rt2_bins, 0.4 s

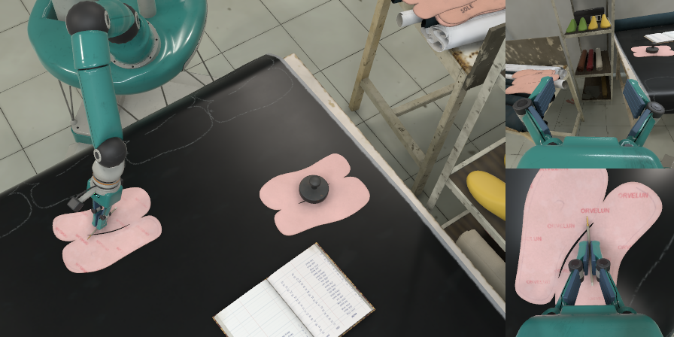R 153 -703 772, -16 -35 -92, -90 43 0, 3. L 489 184 989, 76 -65 -7, -65 -74 -17, 96. Camera 679 -1380 2357, -10 49 -86, 98 22 1

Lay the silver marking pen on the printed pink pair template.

0 128 128 129 128 128 128 210 128 128 128 128 128 128 0
